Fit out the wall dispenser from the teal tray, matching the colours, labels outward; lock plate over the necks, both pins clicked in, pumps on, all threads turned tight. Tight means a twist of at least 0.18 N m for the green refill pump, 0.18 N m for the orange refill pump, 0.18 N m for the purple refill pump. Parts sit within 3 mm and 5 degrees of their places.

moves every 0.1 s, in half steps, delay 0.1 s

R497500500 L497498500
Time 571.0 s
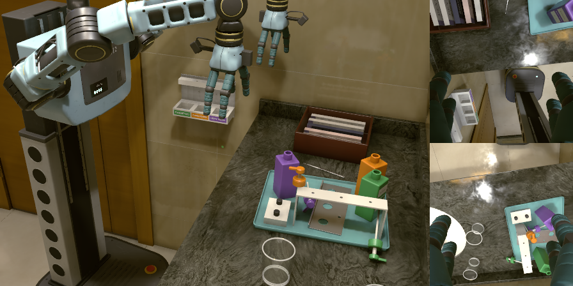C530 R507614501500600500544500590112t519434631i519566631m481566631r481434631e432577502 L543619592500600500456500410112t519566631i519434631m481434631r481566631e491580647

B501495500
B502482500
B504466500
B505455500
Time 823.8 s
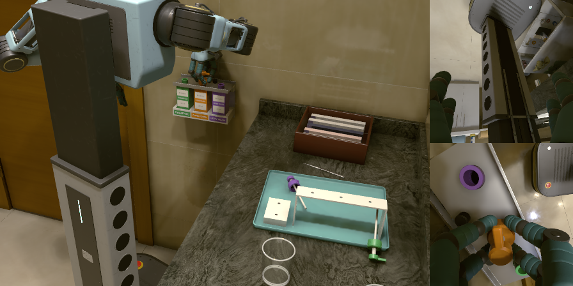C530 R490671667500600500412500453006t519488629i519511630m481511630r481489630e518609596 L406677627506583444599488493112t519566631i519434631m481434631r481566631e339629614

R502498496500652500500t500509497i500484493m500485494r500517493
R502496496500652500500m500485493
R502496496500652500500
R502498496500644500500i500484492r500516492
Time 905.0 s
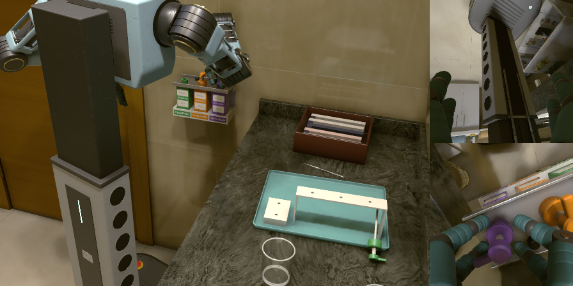C530 R506671662500600501408500538027t518479631i519522631m481522631r481478631e515627586 L406677627506583444599488493112t519566631i519434631m481434631r481566631e339629614

R500498497500334500500
R500498497501334499500
R502500496501336499500
R502500496500336500500
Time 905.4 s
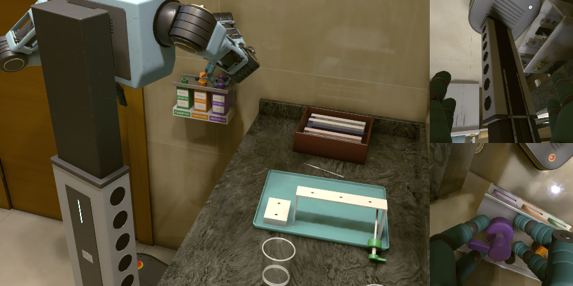C530 R506671662500600501412500453027t518478631i519522631m481522631r481478631e520623586 L406677627506583444599488493112t519566631i519434631m481434631r481566631e339629614

R502500496500336500500
R501502499500336500500i500500501
R501502499501342499500
R501500499501382499500
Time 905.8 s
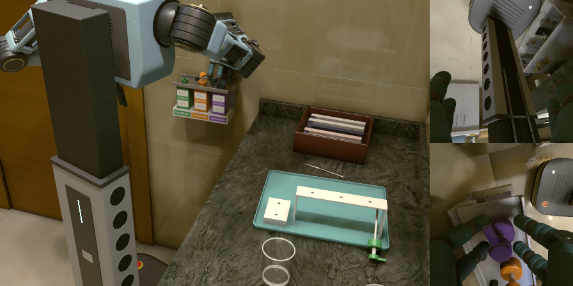C530 R506672662500600500478500402027t518478631i519522631m481522631r481478631e523619587 L406677627506583444599488493112t519566631i519434631m481434631r481566631e339629614

hold
R500498497
hold
Rm500500501
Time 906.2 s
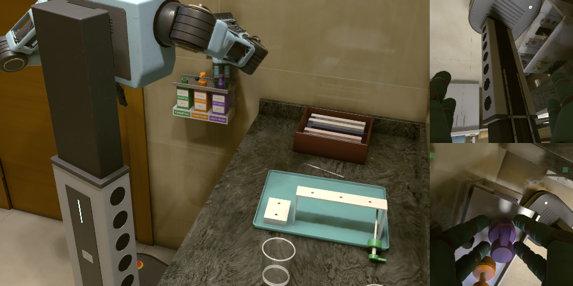C530 R506672662500600500508500400027t518478631i519522632m481521630r481478631e524618587 L406677627506583444599488493112t519566631i519434631m481434631r481566631e339629614

hold
Rt500505500i500494500m500496501r500505500
Rm500495500
R500498497500504500500t500505500i500494499m500495500r500505500
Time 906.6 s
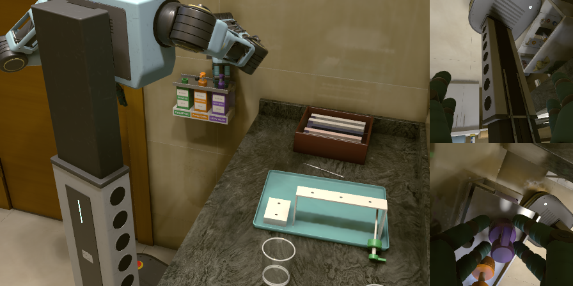C530 R506672662500600500508500400019t518483631i519517632m481518631r481482631e524618587 L406677627506583444599488493112t519566631i519434631m481434631r481566631e339629614

R500498497500508500500t500505500i500494500m500494500r500505500
R500498497500512500500t500505500m500495500r500505500
R500500497500518500500t500501500i500496499m500497499r500502499
R500500497500530500500t500504498i500491496m500493497r500507497
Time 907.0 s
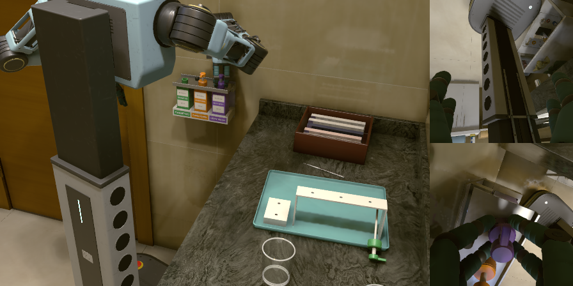C530 R506672662500600500501500400013t518485631i519515632m481514631r481486631e524618587 L406677627506583444599488493112t519566631i519434631m481434631r481566631e339629614

R500500497501568501500t500507496i500486493m500488494r500511495
R499498499501608501500m500489495
R499498499501640501500t500506497i500488495m500489495r500509496
R499496499500656500500t500507497i500487494m500488495r500511495
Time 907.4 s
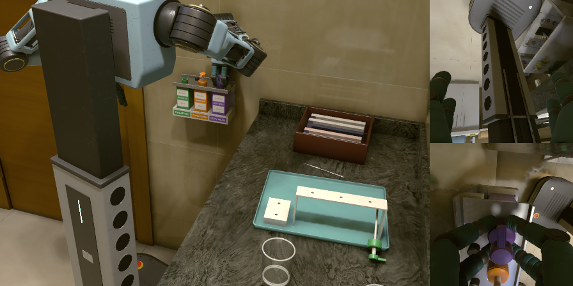C530 R506672662499600501459500409008t519488629i519512630m481511629r481489629e522620587 L406677627506583444599488493112t519566631i519434631m481434631r481566631e339629614

R499496499500662500500t500508497i500485493m500487494r500513494
R499496499499664501500m500486494
R499496499499666501500m500487494r500514494
R499496499500666500500r500514493
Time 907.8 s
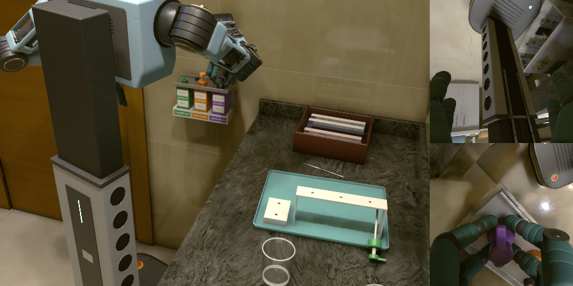C530 R506672662499600500404500472006t519488629i519511630m481510629r481489629e519624586 L406677627506583444599488493112t519566631i519434631m481434631r481566631e339629614

R500496497500666500500m500488494
R500496497500664500500
R500496497500664500500
R500496497500666500500
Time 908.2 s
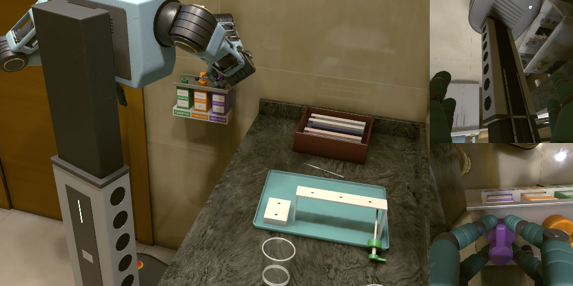C530 R506672662500600500417500556006t519488629i519511630m481510629r481490629e514627586 L406677627506583444599488493112t519566631i519434631m481434631r481566631e339629614

R500496497500666500500
R499496499501666501500
R497496497501666501500
R497496497500664500500
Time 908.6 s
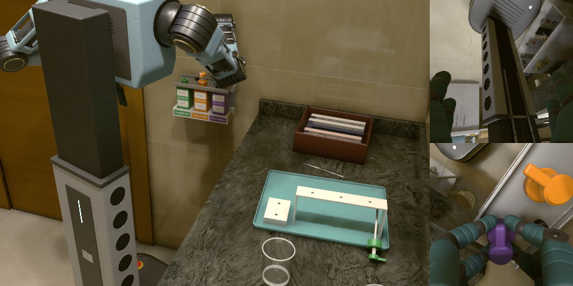C530 R506672662500600500490500600006t519488629i519510630m481509629r481490629e508630586 L406677627506583444599488493112t519566631i519434631m481434631r481566631e339629614

R499496496500664500500
R499496499500656500500
R497496497500618500500
hold
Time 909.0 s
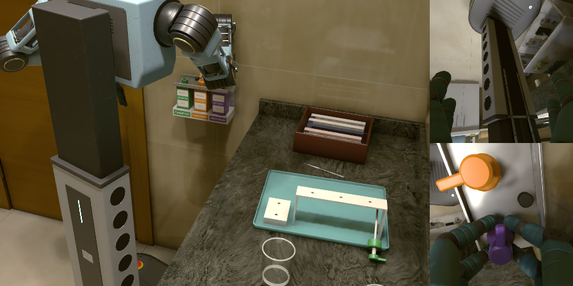C530 R506673662500600500566500575006t519489629i519510630m481510629r481490629e502633587 L406677627506583444599488493112t519566631i519434631m481434631r481566631e339629614

hold
hold
hold
hold
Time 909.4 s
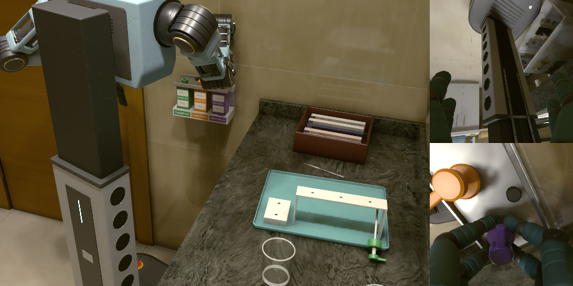C530 R506673662500600500576500565006t519489629i519510630m481510629r481490629e501633587 L406677627506583444599488493112t519566631i519434631m481434631r481566631e339629614

Rt499506498i500489495m500491496r500510495
R499494499501496501500t500502500i500496499m500497499r500504499
R499492499501492501500t500499500i500501500m500501500r500499500
R499490496500488500500t500497500i500503500m500503500r500497500
R499490496500480500500t500495500i500504500m500504500r500495500
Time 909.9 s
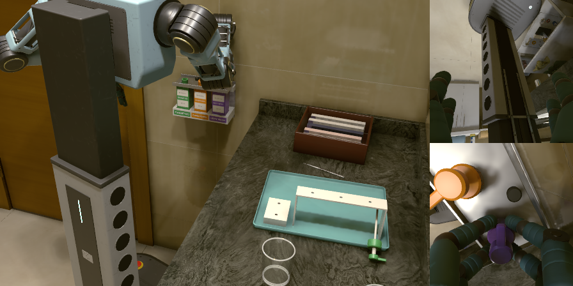C530 R506672662499600500574500567011t519487630i519513631m481512630r481488630e501633587 L406677627506583444599488493112t519566631i519434631m481434631r481566631e339629614

R500492497501468499500t500492501i500508500m500508501r500492501
R500496497501430499500t500492501i500508500m500509501r500491501
R500498497500390500500t499496501m500509501r500494501
R500500497500360500500i500503501m500505501
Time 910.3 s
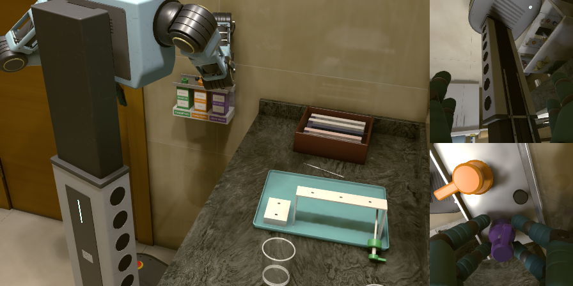C530 R506671662500600501551499586027t519479631i519521631m481521631r481479630e503632587 L406677627507583444599487493112t519566631i519434631m481434631r481566631e339629614

R502500496500344500500m500501500
R502500496500338500500m500499500
R500498497500336500500i500499500
R500498497500336500500
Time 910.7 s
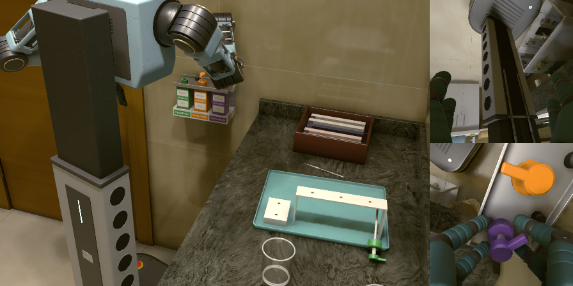C530 R506671662500600501470499595026t518480631i519522631m481522631r481479631e510630586 L406677627506583444599488493112t519566631i519434631m481434631r481566631e339629614

R502500496500336500500t500498500
R502500496500336500500
R502498496500336500500
R500498497500336500500
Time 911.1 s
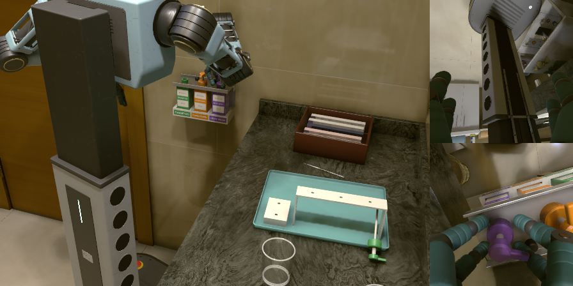C530 R506671662500600500404500528028t518478631i519522631m481522631r481479631e515627586 L406677627506583444599488493112t519566631i519434631m481434631r481566631e339629614

R500498497500336500500
R500498497500334500500
R500500497500334500500
R502500496500334500500
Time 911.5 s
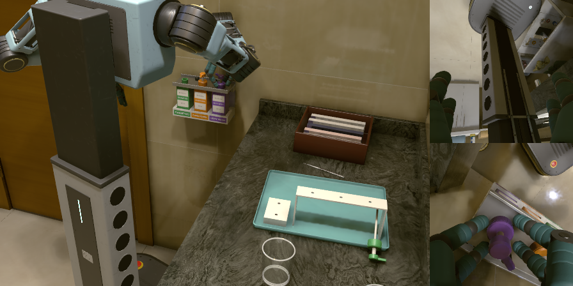C530 R506671662500600500417500444026t518478631i519520631m481522631r481479631e520623587 L406677627506583444599488493112t519566631i519434631m481434631r481566631e339629614

R502500496500336500500i500502500
R502502496500336500500
R501504499500344500500i500501500
R500504500501384501500
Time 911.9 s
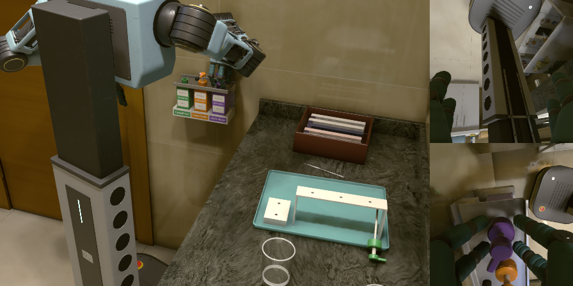C530 R506672662500600500478500402028t518478631i519522631m481522631r481479631e523619587 L406677627506583444599488493112t519566631i519434631m481434631r481566631e339629614

R501502499501430501500
hold
hold
Rt501500500
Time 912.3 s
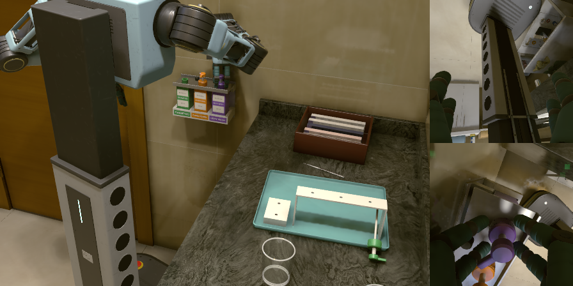C530 R506672662499600500508500400027t518478631i519522631m481520631r481479631e524618587 L406677627506583444599488493112t519566631i519434631m481434631r481566631e339629614

Rm500502501
hold
Rt500504500i500495500m500497500r500505500
R500500497500502500500m500496500r500509500
R500500497500504500500t500504500i500495500m500495500r500504500
R500498497500508500500t500504500i500495500m500496500r500504500
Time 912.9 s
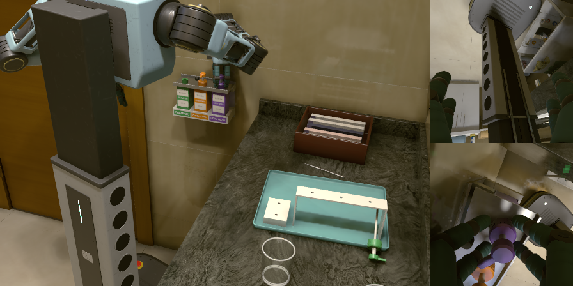C530 R506672662499600500508500400020t519482631i519518631m481518631r481484631e524618587 L406677627506583444599488493112t519566631i519434631m481434631r481566631e339629614

R500498497500512500500t500504500i500495500m500496500r500504500
R500498497500518500500t500504500i500500499m500496500
R500498497500530500500t500501500i500496499m500497499r500503499
R500498497500564500500t500505498i500489496m500491496r500509496
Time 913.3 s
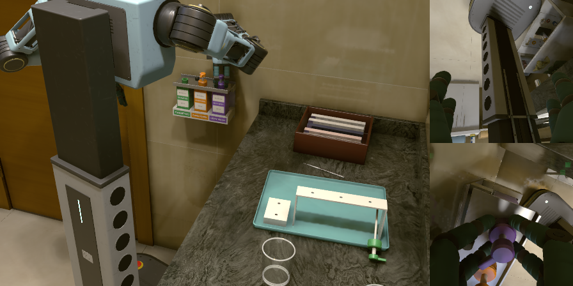C530 R506672662499600500501500400014t519486631i519517631m481514631r481486631e523618587 L406677627506583444599488493112t519566631i519434631m481434631r481566631e339629614

R500498497500600500500t500509495i500481492m500484492r500516492
R500498497500628500500t500510495i500481491m500483492r500516492
R500498497500642500500i500482492r500515493
R500496497503650500500
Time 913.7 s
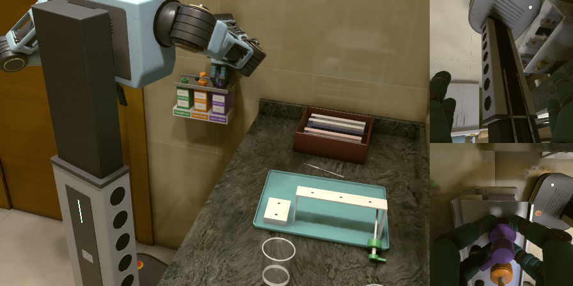C530 R506672662500600499445499417009t519489629i519514630m481510629r481490629e521621587 L406677627506583444599488493112t519566631i519434631m481434631r481566631e339629614

R500496497503652500500t499507497
R500496497501652499500m500487494
R499496499500652500500
R497496497500652500500
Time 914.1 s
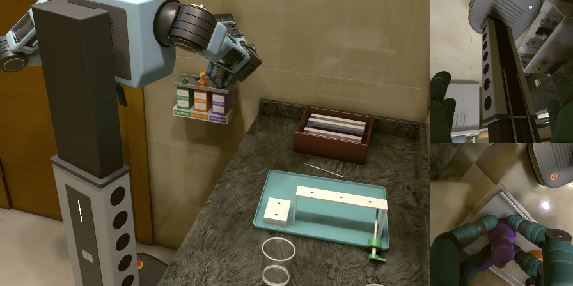C530 R506673662499600500404499473009t519489629i519513630m481510629r481490629e518624587 L406677627506583444599488493112t519566631i519434631m481434631r481566631e339629614

R497496497501652499500
R497496497501652499500
R497496497501652499500
R497496497501652499500
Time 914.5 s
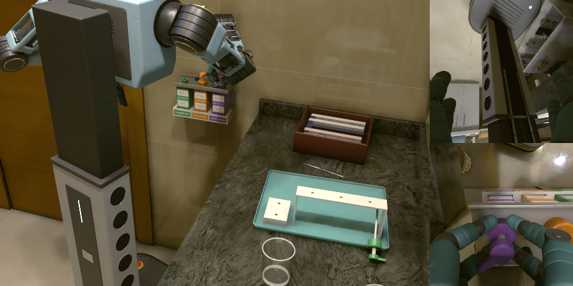C530 R506673662499600500419499559009t519488629i519513630m481510629r481490629e514627586 L406677627506583444599488493112t519566631i519434631m481434631r481566631e339629614

R497496497499652499500
R499496499499652499500
R497496500499652499500
R499496499499652499500
